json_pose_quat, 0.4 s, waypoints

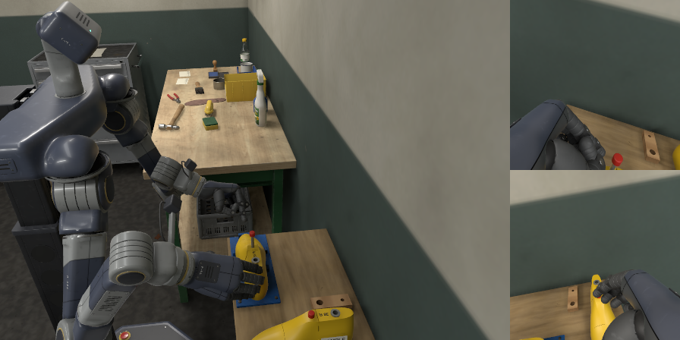R 383 -355 251, 28 64 -72, 91 -41 0, 81, tips 15 -2 124, 21 95 126, 4 95 125, -12 95 122, -27 93 108. L 419 -96 178, 43 -63 -64, -85 -52 -7, 0, tips 24 -45 83, 17 -50 125, 6 -43 79, -10 -40 68, -23 -38 63. Base. Camera 365 -938 823, 9 86 -51, 99 -12 -2
{"right": {"position": [0.383, -0.355, 0.251], "rotation": [0.204, -0.777, -0.505, -0.316], "gripper": 0.081, "thumb": [0.015, -0.002, 0.124], "index": [0.021, 0.095, 0.126], "middle": [0.004, 0.095, 0.125], "ring": [-0.012, 0.095, 0.122], "little": [-0.027, 0.093, 0.108]}, "left": {"position": [0.419, -0.096, 0.178], "rotation": [0.182, 0.782, -0.457, 0.384], "gripper": 0.000, "thumb": [0.024, -0.045, 0.083], "index": [0.017, -0.050, 0.125], "middle": [0.006, -0.043, 0.079], "ring": [-0.010, -0.040, 0.068], "little": [-0.023, -0.038, 0.063]}, "base": [0.000, 0.000, 0.000]}

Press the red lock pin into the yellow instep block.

{"right": {"position": [0.384, -0.355, 0.251], "rotation": [0.207, -0.775, -0.508, -0.314], "middle": [0.004, 0.094, 0.125], "little": [-0.028, 0.095, 0.106]}, "left": {"position": [0.421, -0.099, 0.181], "rotation": [0.168, 0.770, -0.497, 0.362], "thumb": [0.022, -0.044, 0.081], "index": [0.017, -0.049, 0.125], "middle": [0.006, -0.044, 0.074], "ring": [-0.010, -0.040, 0.066], "little": [-0.022, -0.039, 0.059]}, "base": [0.000, 0.001, 0.001]}
